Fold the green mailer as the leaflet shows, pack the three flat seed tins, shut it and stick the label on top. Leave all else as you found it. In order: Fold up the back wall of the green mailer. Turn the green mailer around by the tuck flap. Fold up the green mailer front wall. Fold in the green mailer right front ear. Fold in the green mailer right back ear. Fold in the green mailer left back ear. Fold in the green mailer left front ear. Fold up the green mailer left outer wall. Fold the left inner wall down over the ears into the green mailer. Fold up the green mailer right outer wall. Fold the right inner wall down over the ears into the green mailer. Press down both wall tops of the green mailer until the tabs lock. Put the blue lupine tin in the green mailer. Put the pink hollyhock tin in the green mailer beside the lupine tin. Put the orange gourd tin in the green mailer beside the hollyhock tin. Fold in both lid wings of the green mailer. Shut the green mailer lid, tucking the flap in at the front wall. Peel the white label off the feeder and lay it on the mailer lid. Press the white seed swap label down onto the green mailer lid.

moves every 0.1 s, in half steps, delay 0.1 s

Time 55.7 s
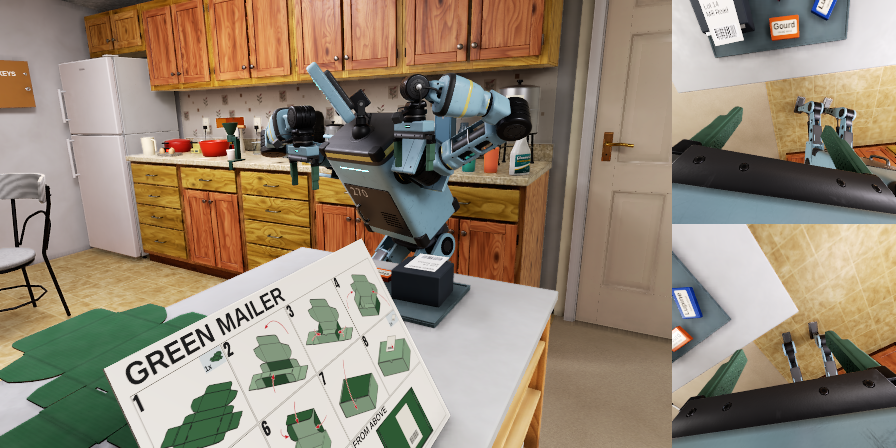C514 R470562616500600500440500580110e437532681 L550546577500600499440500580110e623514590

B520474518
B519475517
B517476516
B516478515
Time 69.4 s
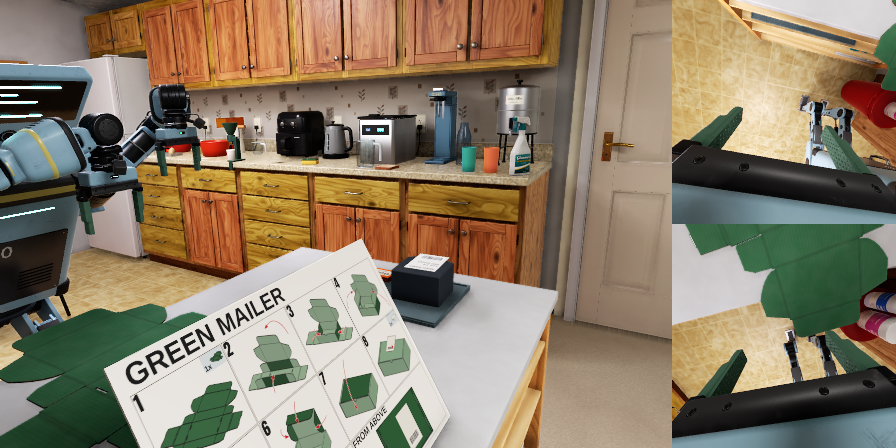C514 R371562503500600500443500418110e320532451 L382546592501600500444500417110e346514657

hold
hold
L511500498498502497500
L560502489484508480500
L612504480470514462500
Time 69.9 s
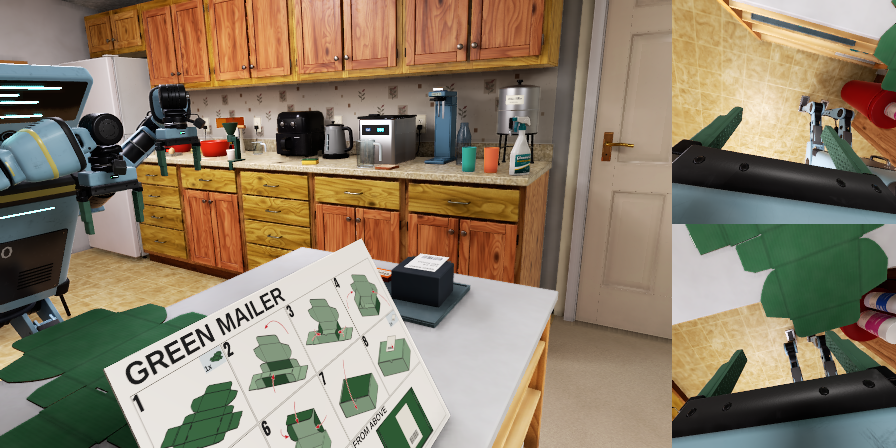C514 R371562503500600500443500418110e320532451 L384546591504600498442501418110e348517658

L633500483467518455500
L635494486472518451500
L635486489479518447500
L634480492484518444500e534570501
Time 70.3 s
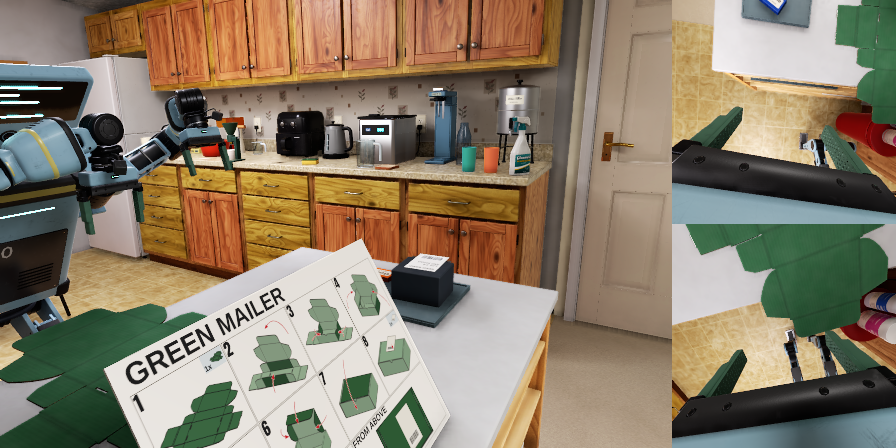C514 R372562503500600500443500418110e320532451 L412545588534590473432504426110e358533660

L638474496487518438500e523552499
L637470499494518434500e513534498
L629466502502518431500
R498502501500502500460 L622464502507516432500
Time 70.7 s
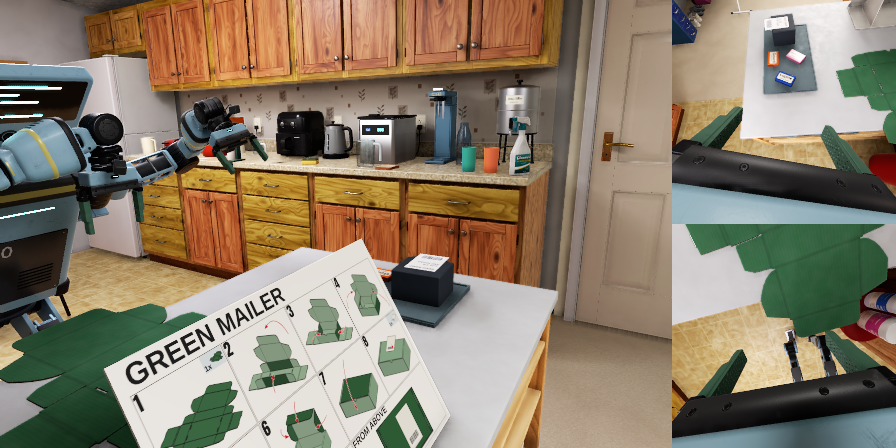C514 R372563503500600500443500418110e320533451 L441539587565565460430531435110e362542659

R491514501503512493460e489492481 L611462500513514431500
R486528500503522486460e480492463 L600464495519514432500
R480532499503528483461e478496460 L586462488525514430500
R481534501504530485500e481506465 L575464479531514431500
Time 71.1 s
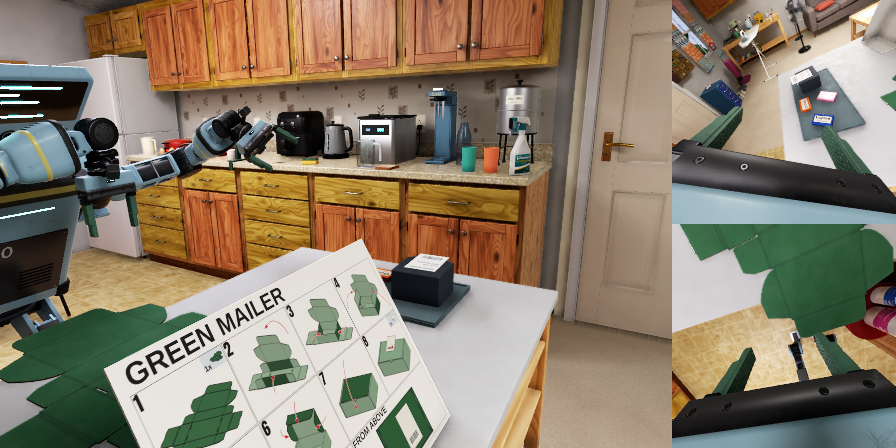C514 R369566504507600501435505424070e317531445 L464531586585531456448569449110e367547657

R482534502504528485500e486516468 L562468470532512433500
R482532502503528483500e484512470 L550470464534510436460
R481532501505528482500 L536474454535510438460
R481534501504528485500 L524478446536512439460
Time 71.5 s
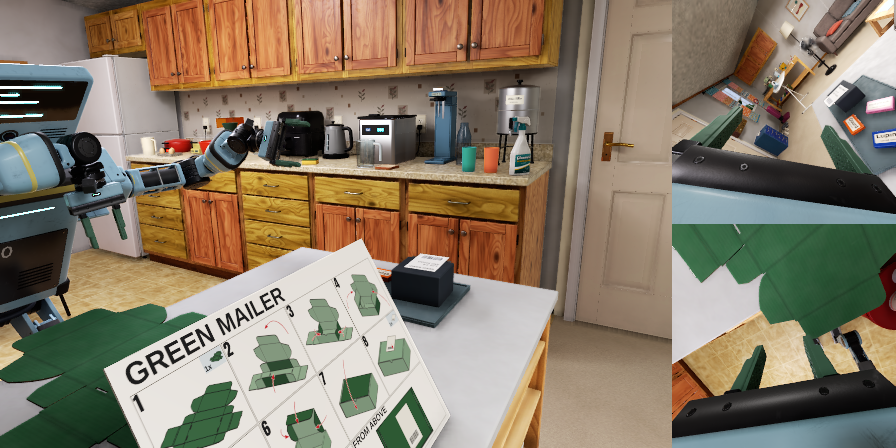C514 R366573504518598501422515439052e314533440 L475525580588502453481593469104e373556652

R481532501504528485500 L514480438539512440460
R481532501503528483500 L506484431540510442469
R481534501503528483500 L497488420539510440500
R481534501504530485500 L488494414541512439500
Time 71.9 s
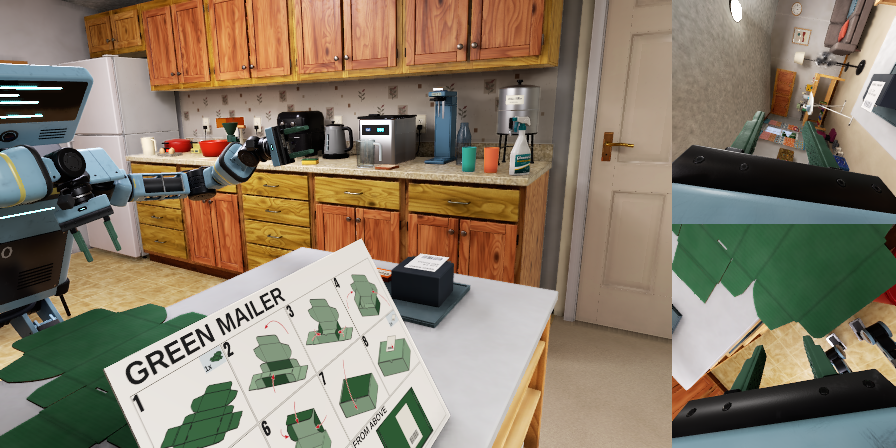C514 R361581504532595498413528459052e312536435 L478520565577476441530595500045e382564641

R482532498504530485500 L478502411542514440500
R480530499503528483500 L472504413540514442500
R480532499503528483500 L466512410539514443500
R480532499504528485500 L458520405539514443500
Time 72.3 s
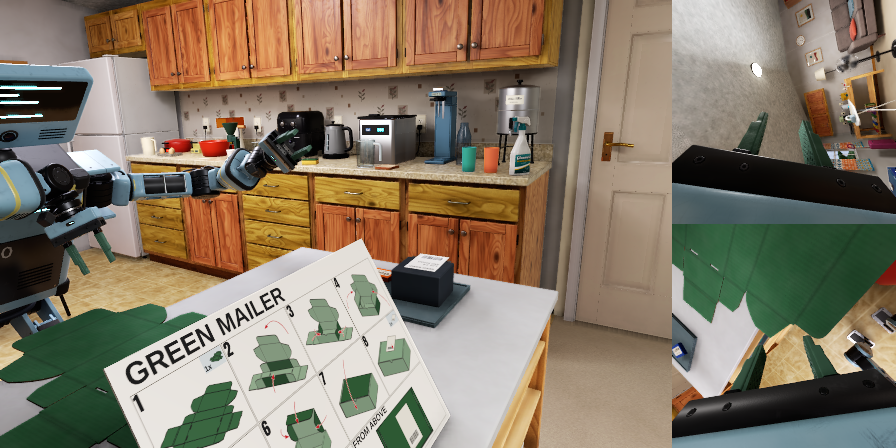C514 R357588504542590493411540480052e312539434 L473521546557465425570569521045e387560635

R480532499504528485500 L454528403540516442500
R480532499503528483500 L450536404539518440500
R480532499503530483500 L443542405539520440500
R480532499504530485500 L441550409539522440500
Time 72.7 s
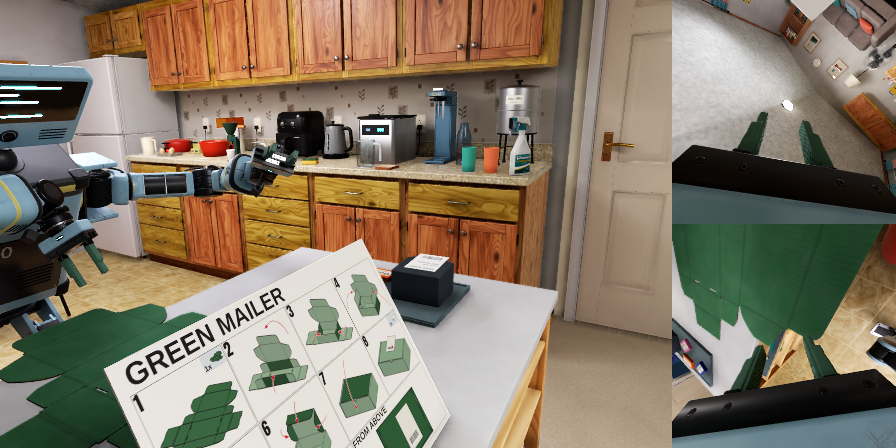C514 R353595504551585486414551500052e314543436 L463528525531469410594524524045e392559626

R479532497504528485500 L441554417537524444500
R479532497503528483500e517516522 L441560424535524445500
R478532500503528483500e521506532 L443564433535526445500
R478532500503528483500e523494538 L445568440534526446500
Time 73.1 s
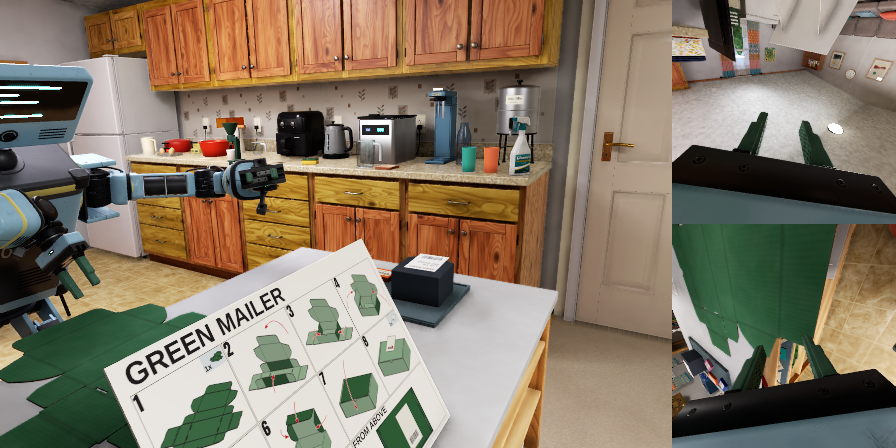C514 R349602503556580478422560517052e317546440 L451539509507485401598482510045e395558619

R477532498504530485500e523492545 L447574446535528448500
R481528496503528486500e521492539 L451568456532528452500
R488518496502516492500e512498528 L470542474520518469500
R494506499e504496509 L492518491
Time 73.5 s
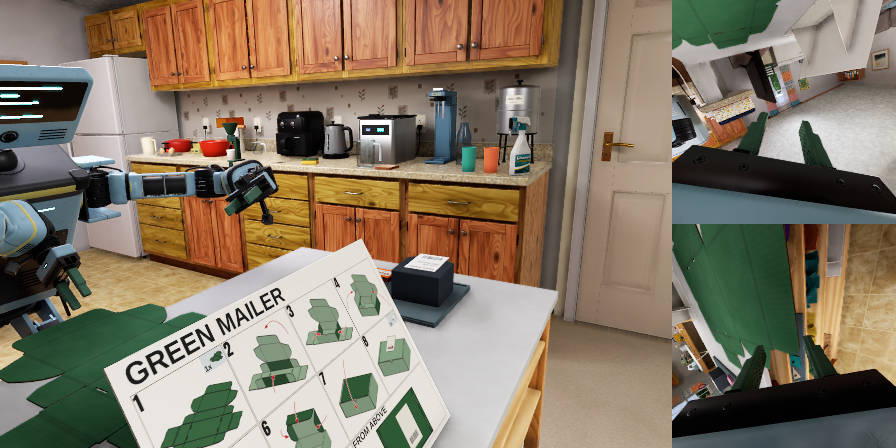C514 R344609503559573466436568535052e322545449 L439556497483513402580444479045e399556609

Re500496500 L500502500
R501500502500500500500 L500500500500500500500
hold
R502504499 L500500500
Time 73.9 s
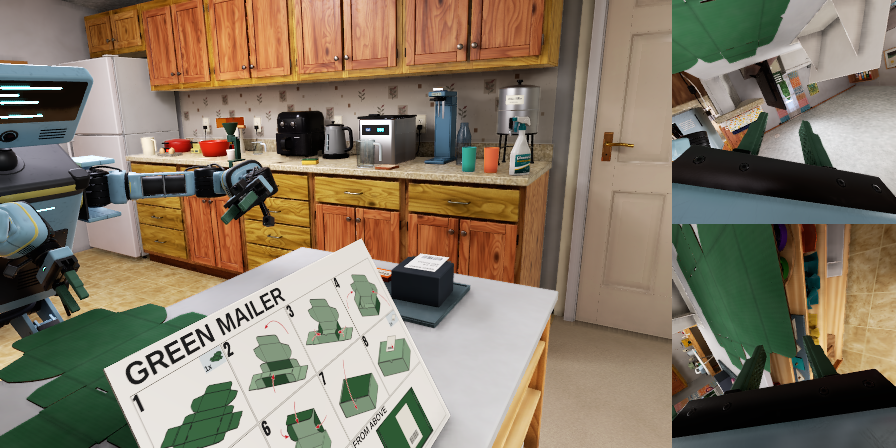C514 R344609503559573466437568536052e322545449 L438557497483515403579443477045e399556609

R513516491499500498500e499490503
R527530482498500497500e499482506
R533534478498500497500e498490497
R530530480498500497486
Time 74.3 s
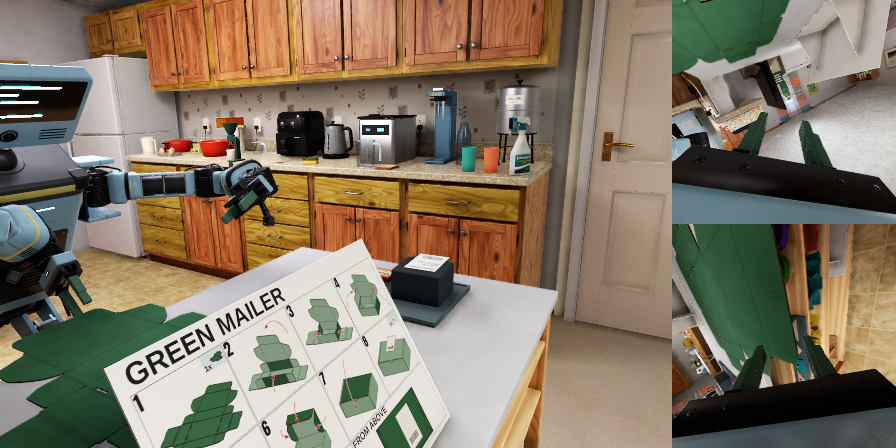C514 R348614500561572465438570535052e322543450 L438556497483515403579443477045e399556609

R517502486497500495500
R507470496497500492471
R498454501496500491500
R495448503494500492485
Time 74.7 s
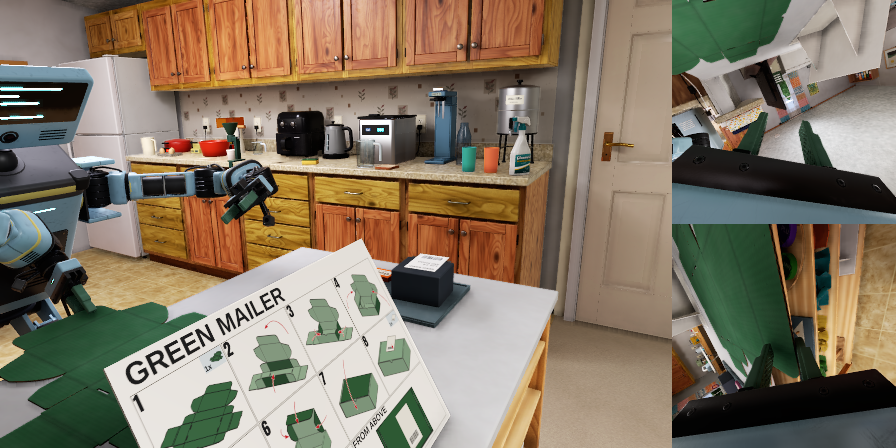C514 R351612498564568463441573534022e321540449 L438556497483515403579443477045e399556609

R497448502497500495500e493450512
R498448501498500497489e488432515
R502446499e483440507
R507444496
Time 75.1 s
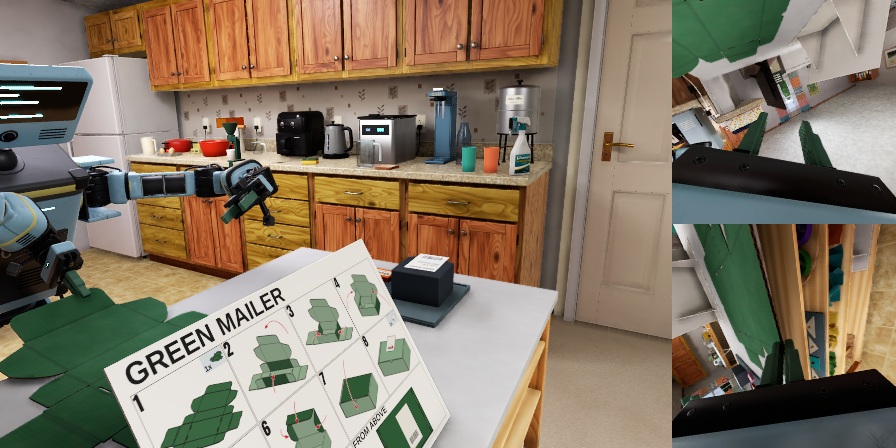C514 R350600498567564462445577532001e319528451 L438557497483515403579443477045e399556609

R519432482
R531422467
R536416461501502502500
R536416461501502502500
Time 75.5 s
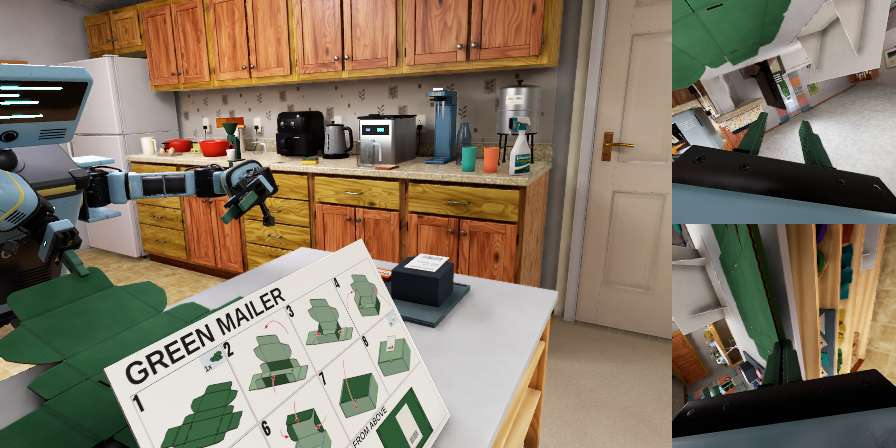C514 R355585494566564462444577532001e310519442 L438557497483515403579443477045e399556609

R536416461502500503500
R534416460e449466467
R529416461501500504500e460482469
R528414462501502504500e472500469
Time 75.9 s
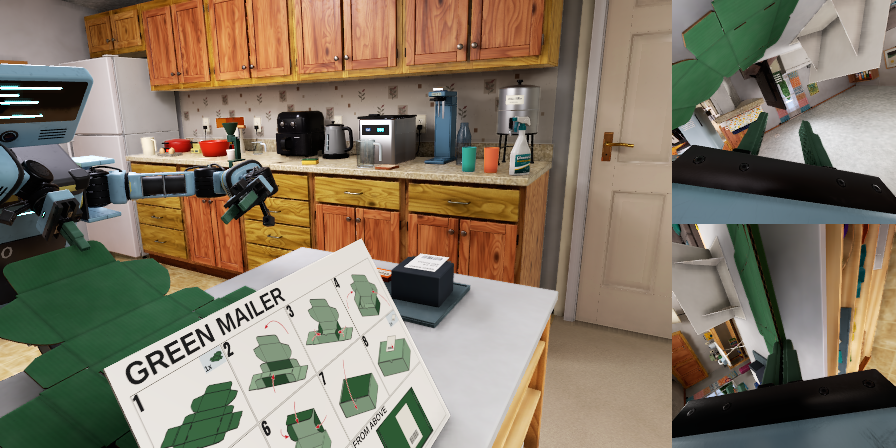C514 R362566485565566463443575533001e299513434 L438557497483515403579443477045e399556609

R528416459503502505500
R525416459503500505500
R524414460503500508500
R525416459503500508500 L495498496500502500500
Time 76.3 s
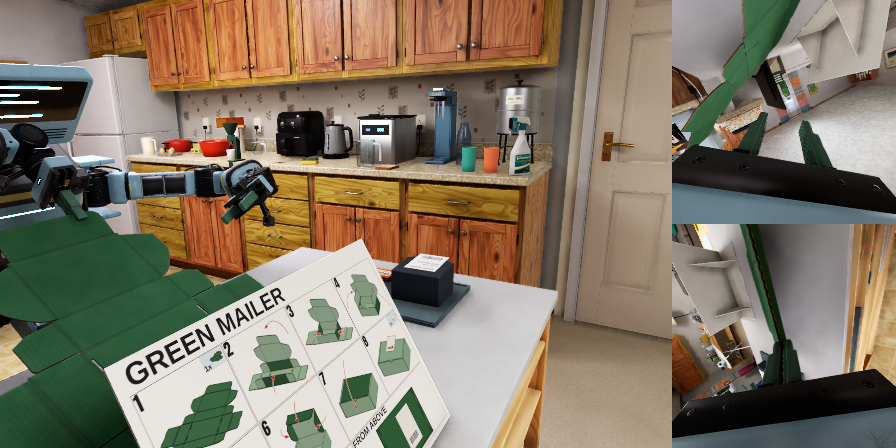C514 R368548476562570465439571535001e293511430 L439557497483515403579443477045e399556609

R527418455504500507500 L472488473503508498500
R530422451506500508500 L446476449505516497500
R530424448505502511500 L433470437506520494500e509474453
R532426447505500511500 L435474435506520494500e507472449
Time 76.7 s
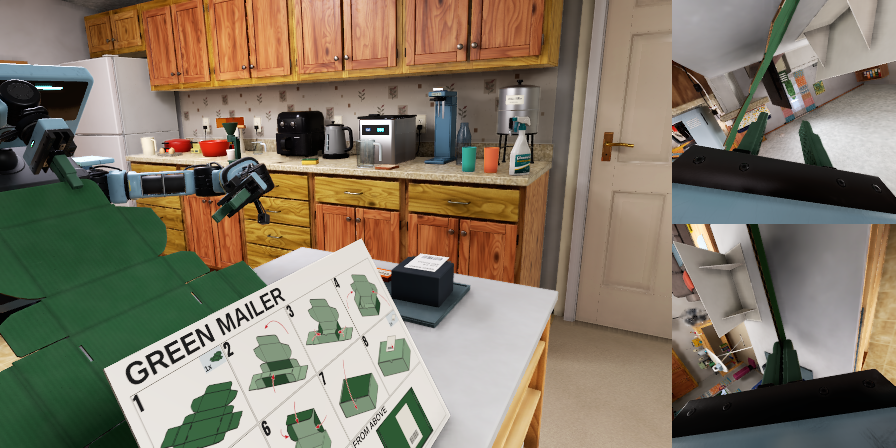C514 R374530466556576468434565538001e292508431 L431553490475517405576442470045e400552602

R535430445506500513500 L441480434505516497500e507478442
R533436449507500510500 L448492434503512498500e505486443
R522460468503502505500 L469496458
R507486488 L491500487500502500500
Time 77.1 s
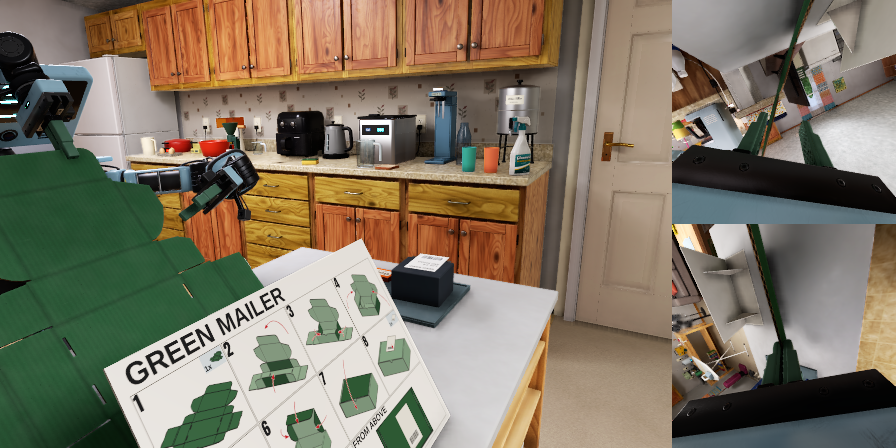C514 R381516455549583473428556541001e295505437 L419550476465521409570441460045e401549592

R500498500497500499500
hold
hold
hold
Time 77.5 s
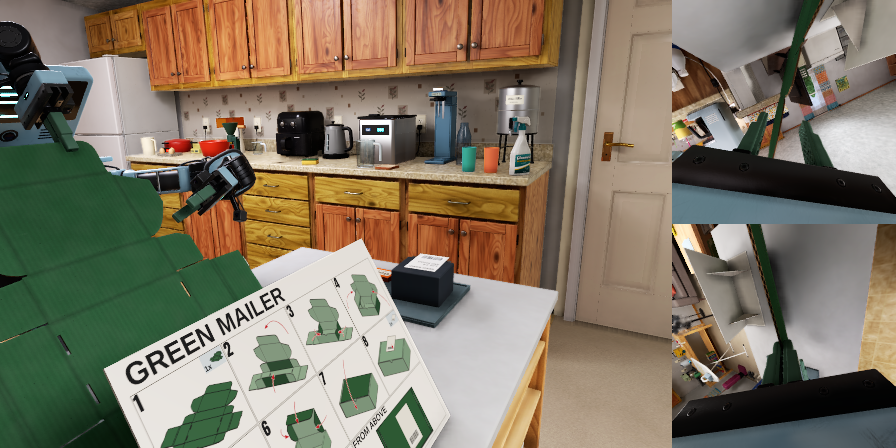C514 R381515455549583472428556541001e295505437 L418550475465521409570441459045e401549592

L500500500
L497504485499500498490
L491512458497500495500
L486520437497500495500
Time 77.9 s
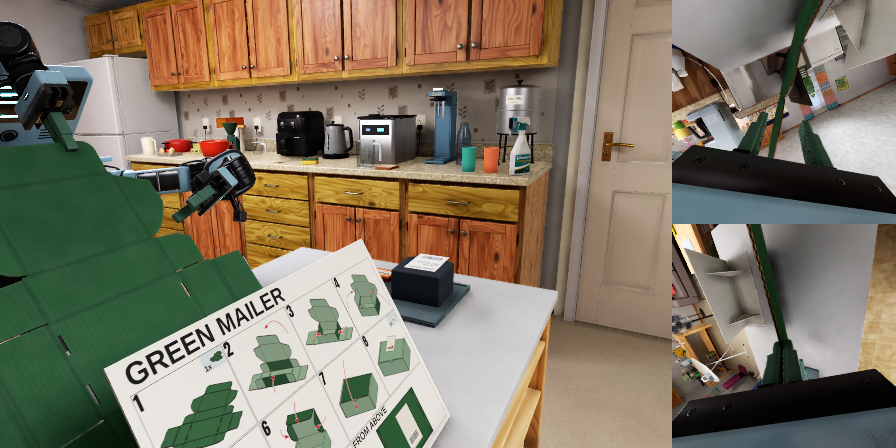C514 R381515455549583472428556541001e295505437 L418550473465521409569440460035e401550589

L485520431497500495500
L483518432497498495500
L480518434
L480514441
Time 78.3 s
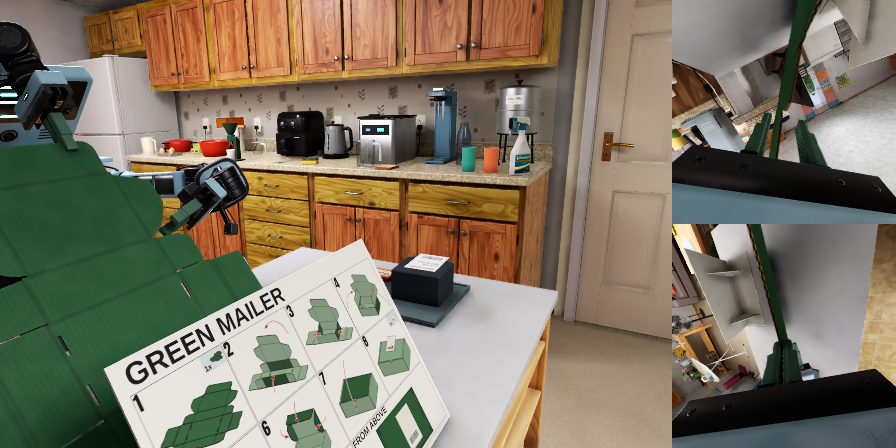C514 R381515455549583472428556541001e295505437 L414555458466520408567437462035e400552576

L484510451
L488506467
L493504486
hold
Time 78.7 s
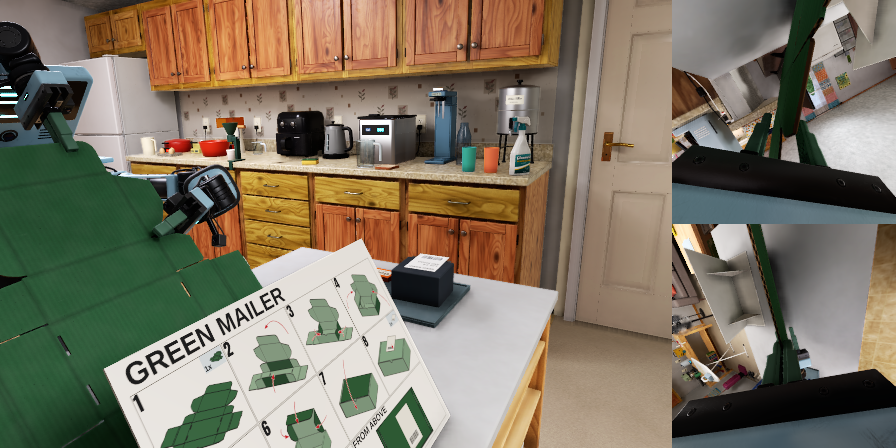C514 R381515455549583472428556541001e295505437 L411557449466520408567437462035e398553570

L501500502
L501500502502500499465
hold
hold
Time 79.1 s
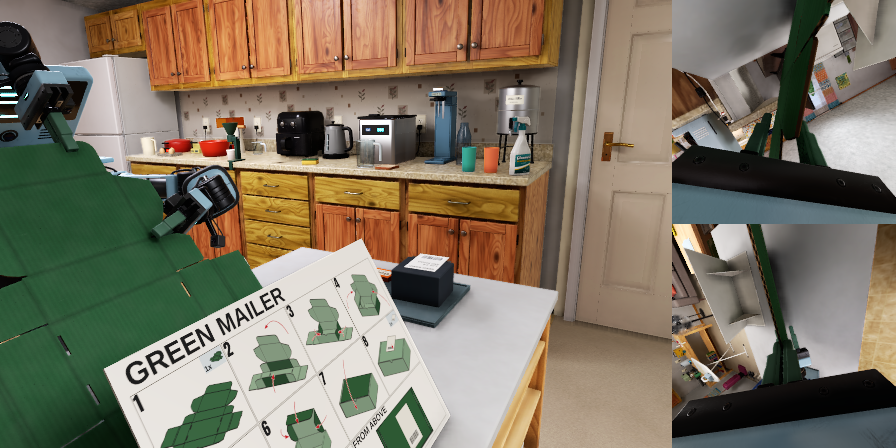C514 R381515455549583472428556541001e295505437 L411557449466520408567437461025e398553570

hold
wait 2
R500498500
hold
hold
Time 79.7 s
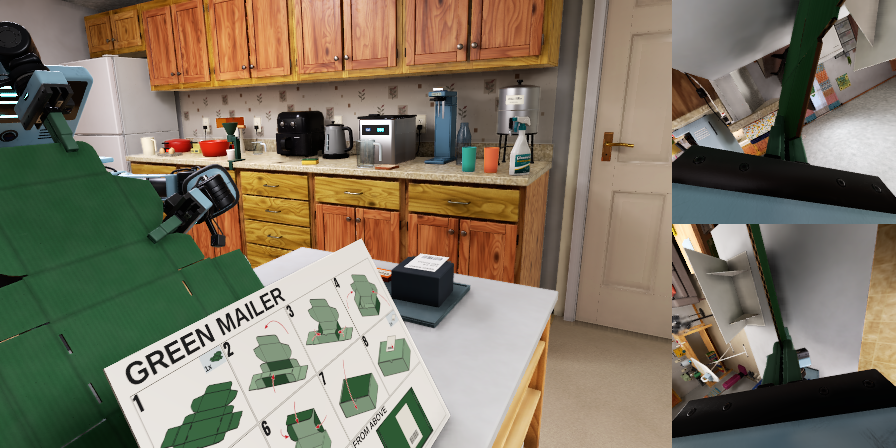C514 R381515455548583472428556541001e295505437 L411557449466521408567437461002e398553570

hold
R500500500500500500540
R500500500500500500540
R500500500500500500540
R500500500500500500528
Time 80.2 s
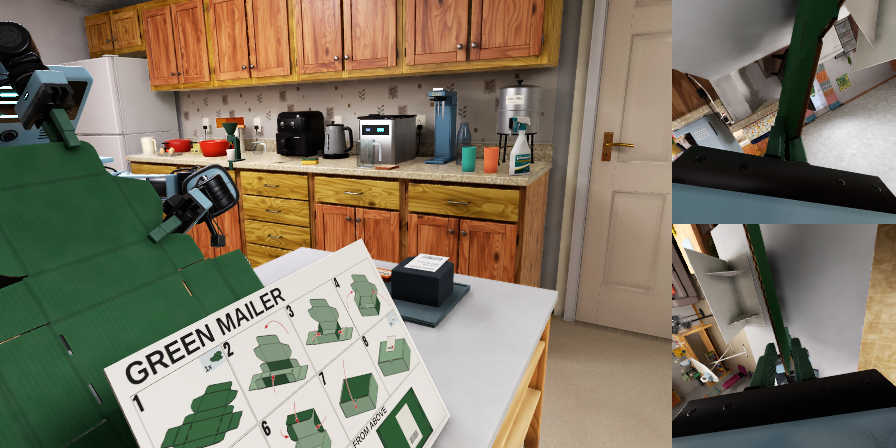C514 R381515455548583472428556541029e295505437 L411557449466521408567437461002e398553570

hold
hold
R489488495
R467468486
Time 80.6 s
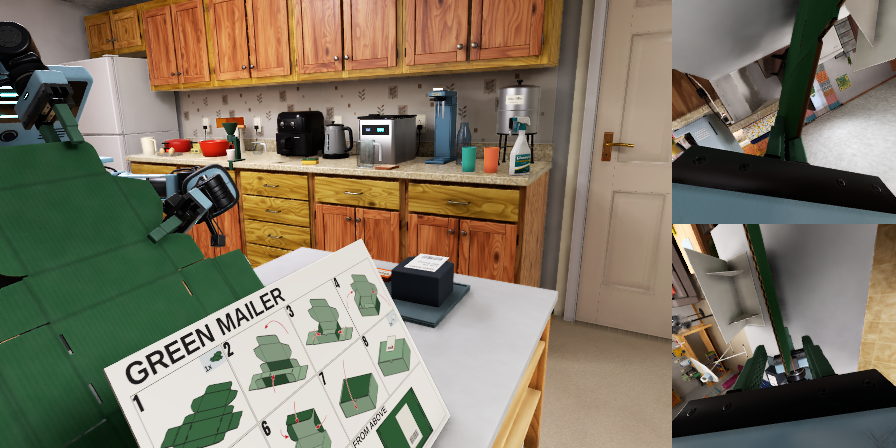C514 R380514455548583472428556541049e294505437 L411557449466521408567437461002e398553570

R451450480
R446446476
R460460484507512496500 L496514512504502509500e502500513
R481484493518532490500 L491544537512502525500e507508536
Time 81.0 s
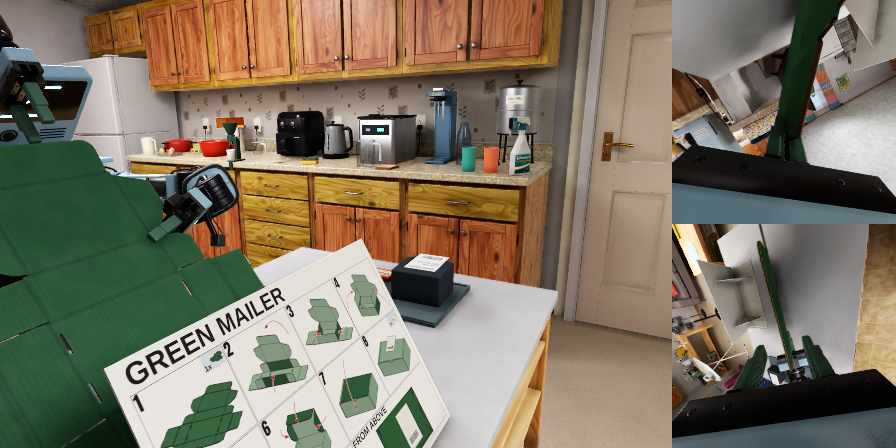C514 R371505451549583472429556542049e289502435 L411557449466521408568438461002e398553570

R499502503525544488500 L489564556520502537500
R503506505528548488500 L489574558524504542500
R504506502528548488500 L486580558525504544500
R503506501527548487500 L486578555525502544500
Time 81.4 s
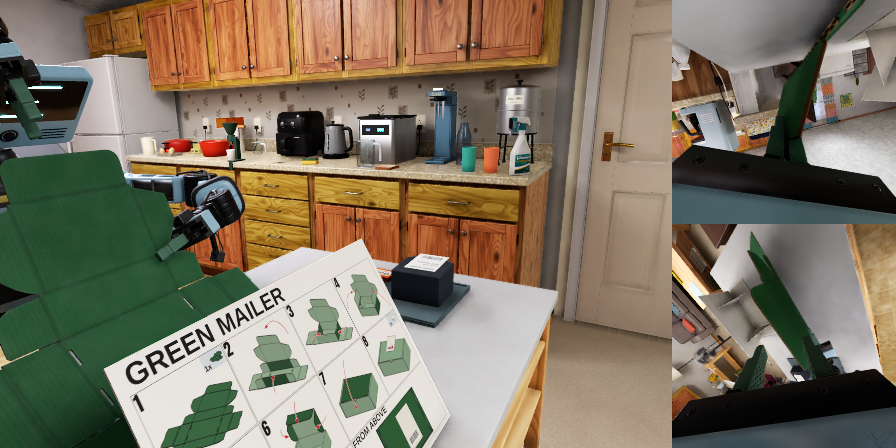C514 R370505451547584473456549576049e288501435 L408573462457524413581467451002e400558580

R503506505527548487500 L488578557526502543500
R504508507528548488500e503494508 L488580557526504543500e499522527
R504510507528550491500 L488580554526504543500e498522523
R504512507528550491500 L488578554525502541500e498526523
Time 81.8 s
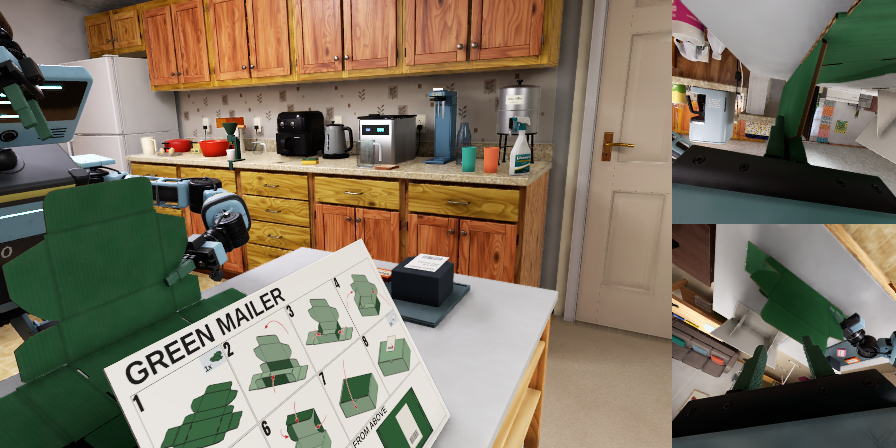C514 R371507452544586473492533594049e289500436 L405590475447526419584504446002e400563587

R506514508528550491500 L488564554525502541500e499520520
R507514510526550492500 L486540555525504541500
R508514512526550492500 L490522546525502541500
R508516512526550492500 L497518531527502540500
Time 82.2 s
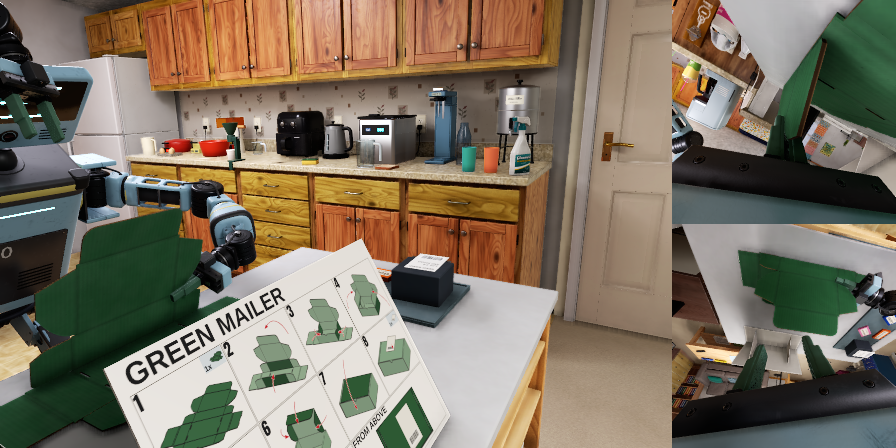C514 R372510454540588475530513595049e291501438 L403599486438523425577538449002e400566592

R507518510525550495500 L505520514527502540500
R509520510527552497500 L512522497527500540500
R511520512525552498500 L515524487526500538500
R510522515522552500500 L514524485526500538500
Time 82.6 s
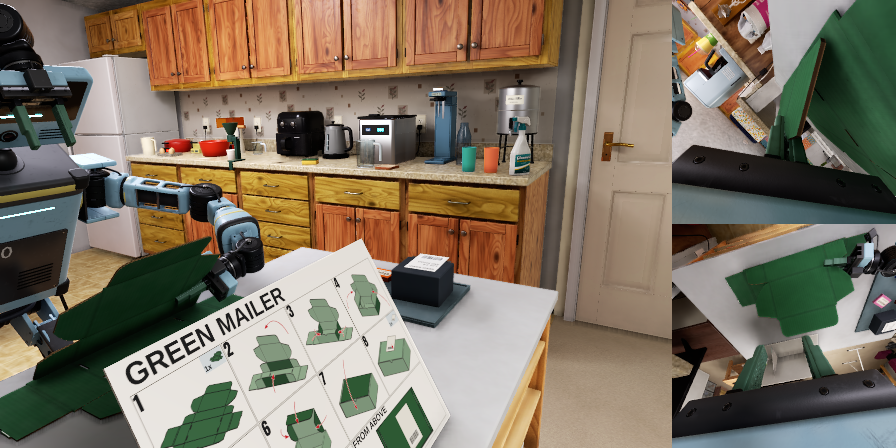C514 R374514457533592479564494577049e295502441 L405602487431519430560569459002e400568584

R508522516522554500500 L506514491513500520500
R511522517522554500500 L494502502492500488500
R511524517522552500500 L485494510479500466500e507482543
R512526518523552502500 L482490512474500457500
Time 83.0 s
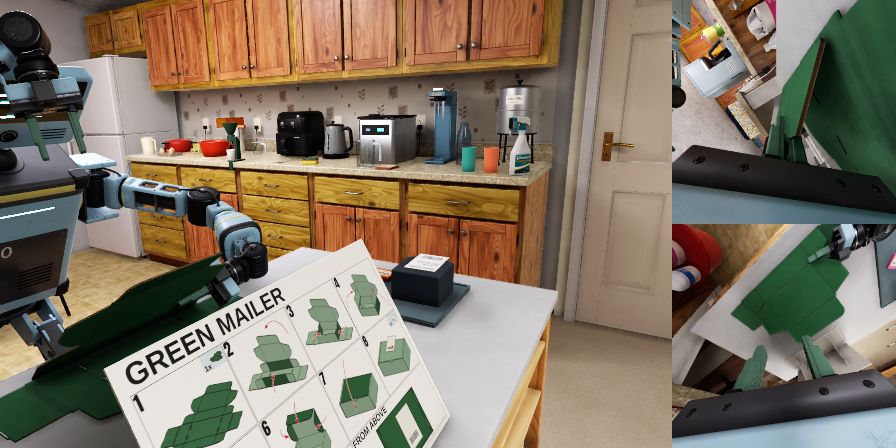C514 R376519460525595483589485544049e299503445 L404602487432519430561567459002e400568585

R512526518521554503500 L482488512473500456500
R512526518518554505500 L480490513473502456500
R513528520514554507500 L478492515471502454500
R515530522516554509500 L478494515471500454500
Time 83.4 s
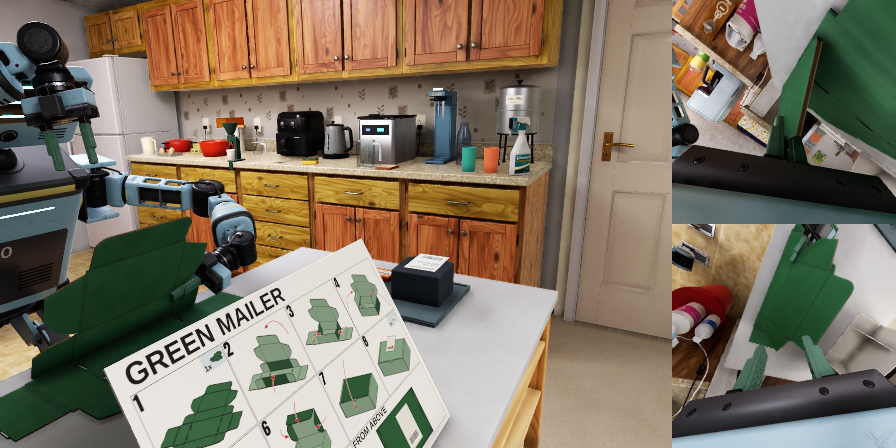C514 R378524465516598488599485503049e305505450 L400599490438524425578535448002e400565597

R515532522514554510500 L480494516471500457500
R515532522514554510500 L480494516471502457500e492500546
R516530523514554510500 L483496511478502464500
R516530523514556510500 L491498504489500481500
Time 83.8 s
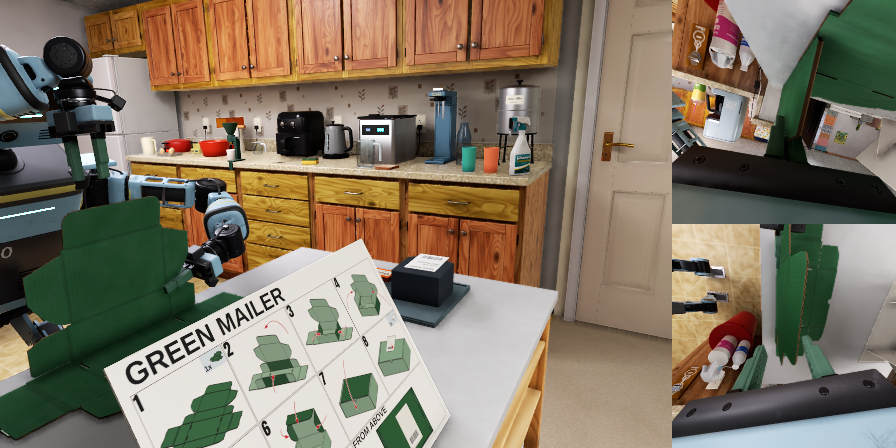C514 R382531470504600495592494462049e312509457 L395597493446526420583501444002e398565607

R511522517513542508500
R504510507507520503500 L500498500
R501502502
hold
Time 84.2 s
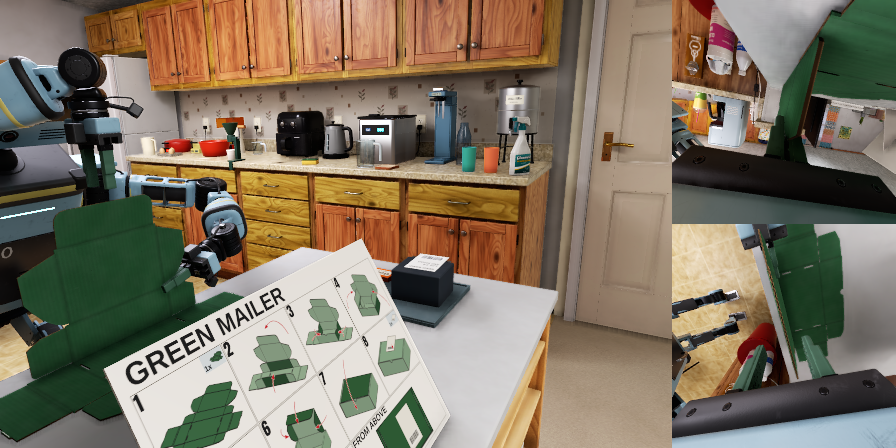C514 R383534472500600500583500444049e314511460 L395597493447527420583498444002e398565608

R500500500
hold
hold
R498532501
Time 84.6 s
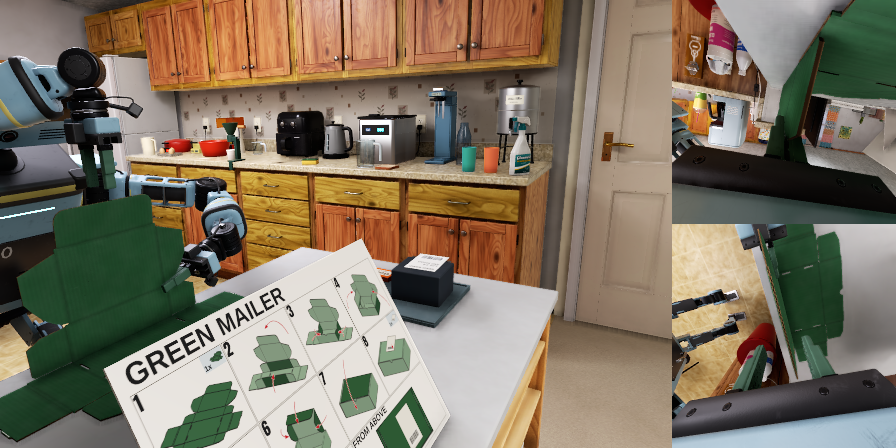C514 R383534472500600500583500444049e314511459 L395597494447527420583498444002e398565608

R497564502500498500500
R496576501501496502500
R497572502e493522461
R496562505500498500500
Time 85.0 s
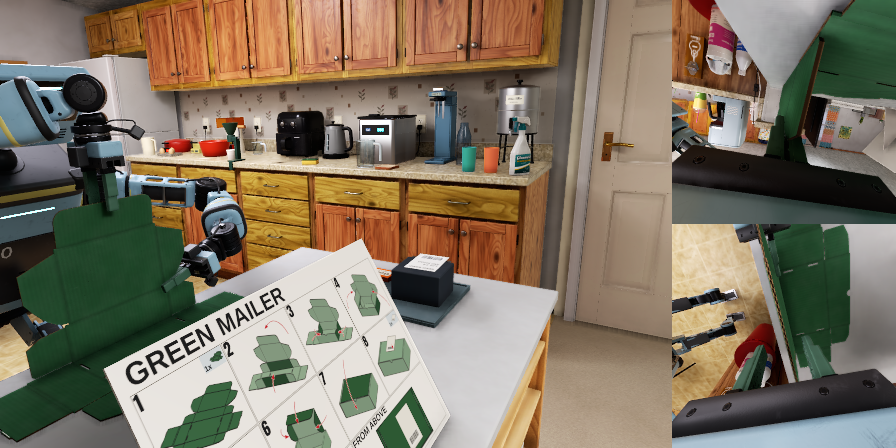C514 R382549472500600500584500445049e313516449 L395597493447527420583498444002e398565608

R496548505
R498526501
R500508500
hold
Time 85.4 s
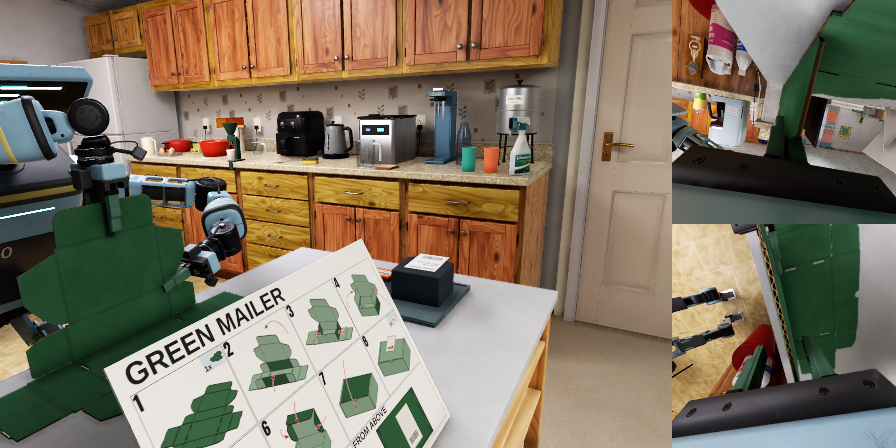C514 R382555473500600500584500446049e312519446 L395597493447527420583498444002e398565608

R500500500500500500460
R500500500500500500460
R500500500500500500460
hold
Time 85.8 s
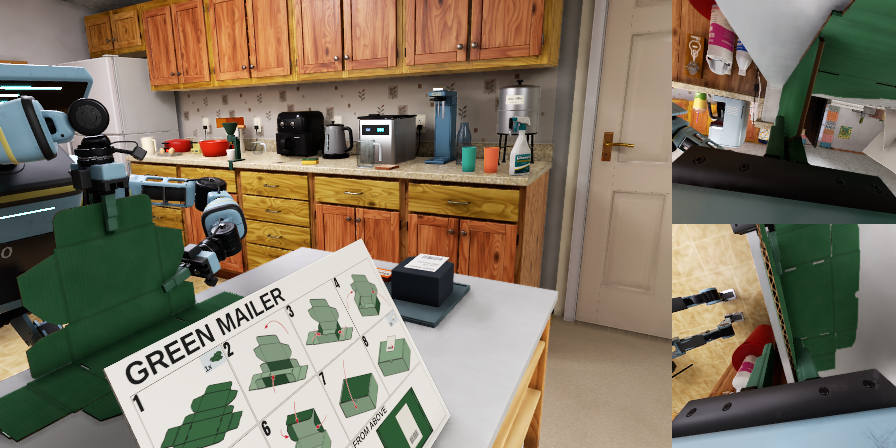C514 R382556473500600500584500446012e312519446 L395597494447527420583498444002e398565608

hold
hold
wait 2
L500500500499500503540
L500500500499500503540
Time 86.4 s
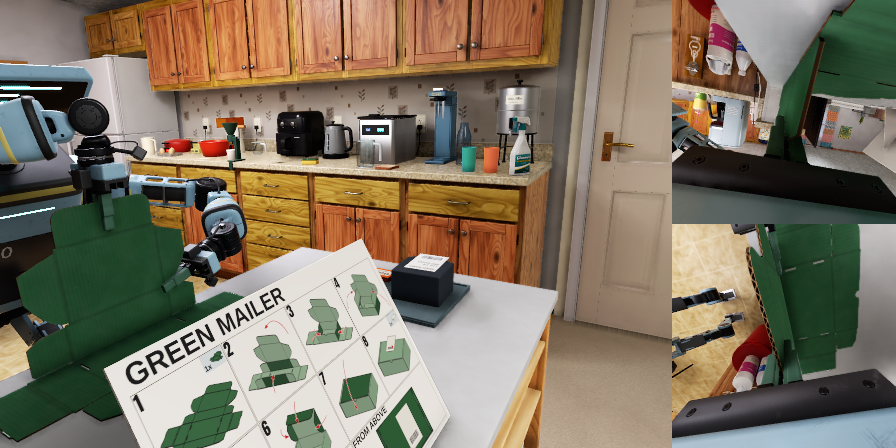C514 R382555473500600500584500446002e312519446 L395597493447527420583498444003e398565608

L500500500500500500535
hold
hold
hold
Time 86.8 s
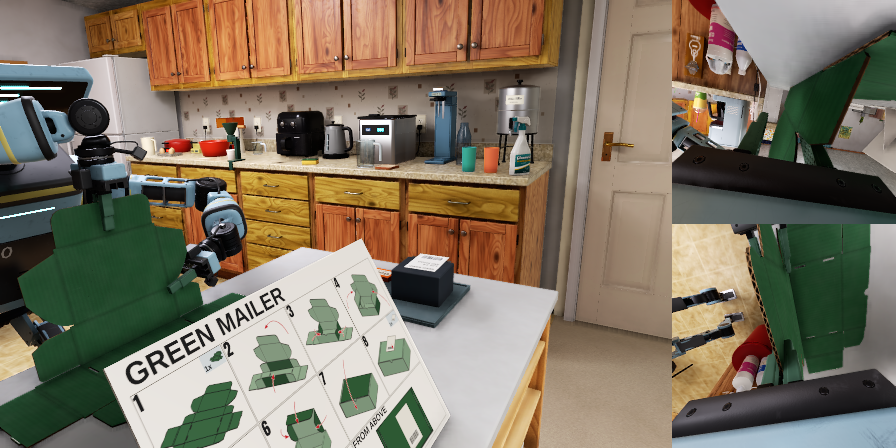C514 R382556473500600500584500446002e312519446 L395597493447526420583498444044e398565608

L512494518
L532482551
L546474575498498501500
L550472582
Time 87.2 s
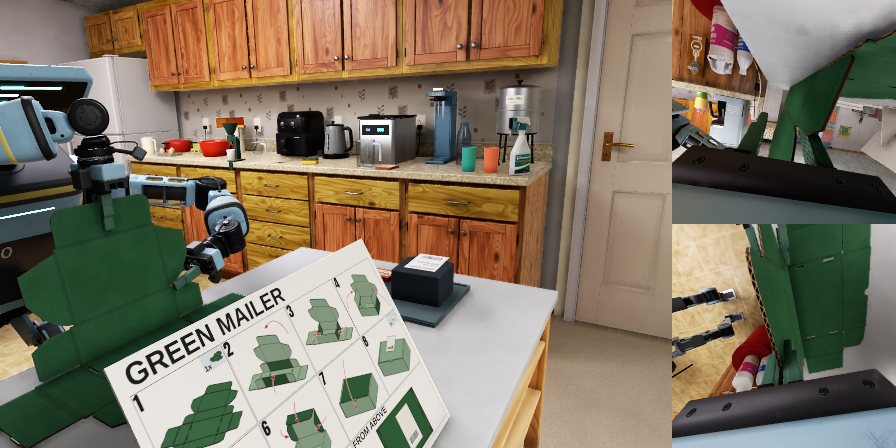C514 R382556473500600500584500446002e312519446 L400595501447526419583498445044e396564615

R500498500500484500500 L550472582500498500500e487480545
R501498497500460500500 L551472579
R499498496500442500500 L539478561
R501498497501438502500 L519490528
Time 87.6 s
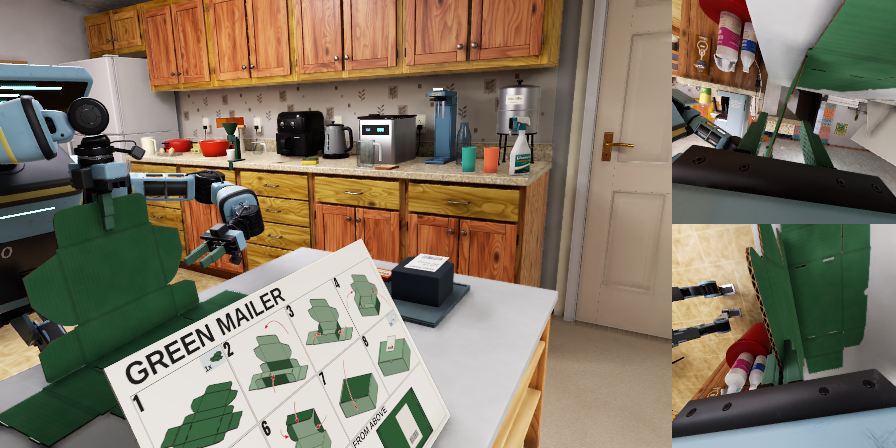C514 R382555473500600500593500464002e312519446 L410589518448526418584498446044e393561624

R499498498501438502500 L504498502501500502500
R498500497498438501500
R501500497500436500500 L499502496
R502500499500436500500
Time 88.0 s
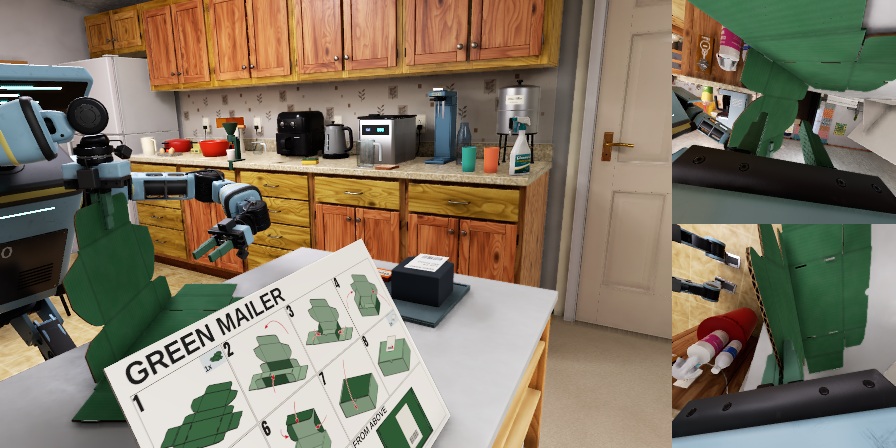C514 R382555472500600500599500511002e313521446 L412588519448526419584499446044e394561623

R501500497500438500500
R501500497500438500500 L501500497
R501500497500438500500 L501500497501502502500
R502500499500438500500 L501500497
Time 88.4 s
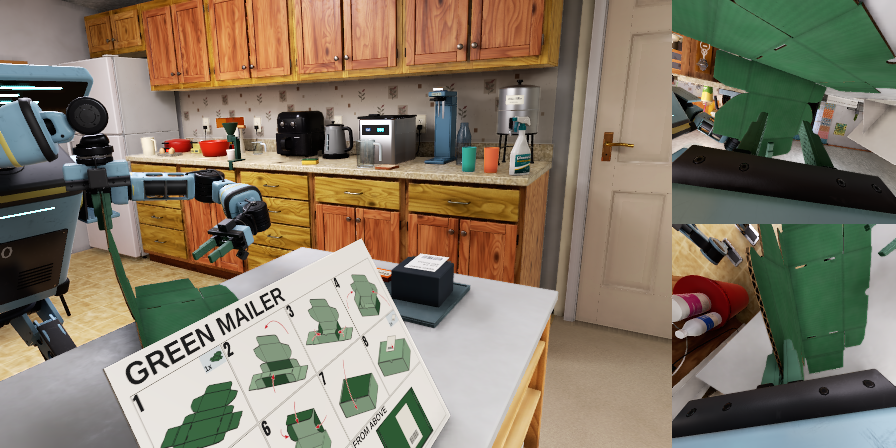C514 R382555471500600500583500556002e313522445 L412588519448526419584499446044e394561623

R502498499500438500500 L501500497
R502498499500438500500
R502500499500438500500 L501500497
R503500498498438501500
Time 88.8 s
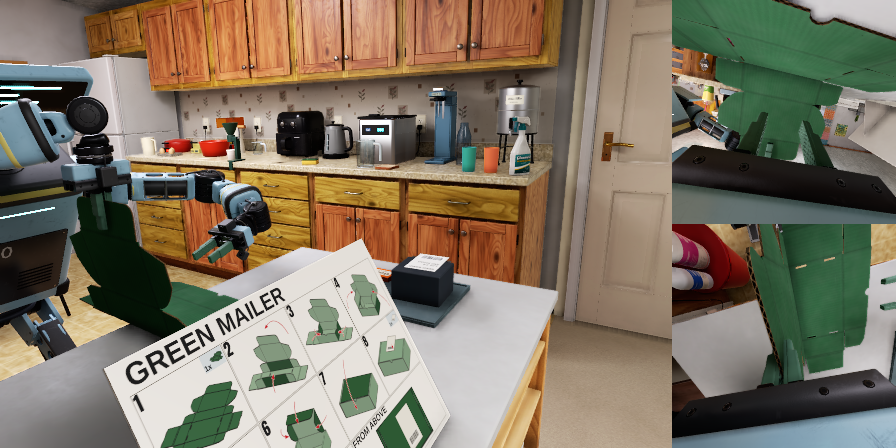C514 R382555471500600500549500587002e314524445 L412588518447526419584500445044e394561622

R504500499500438500500 L501502497501500502500
R503500501500436500500e495488503
R503500501499436498500 L501500497
R503498501499438498500 L501500497500502500500
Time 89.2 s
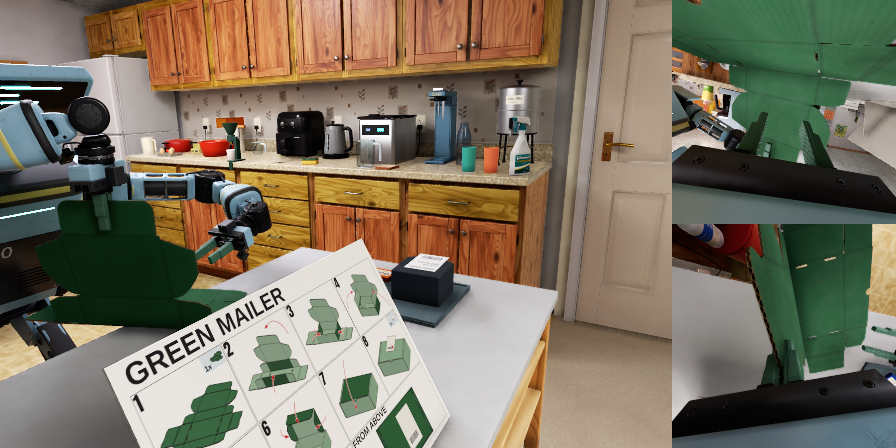C514 R383555471500600500502500600002e314522446 L412589518447526419584501445044e394561621

R503500501500438500500 L501500497
R503500501501438502500
R501500502500438500500 L499500498
R501500502500438500500 L499500498
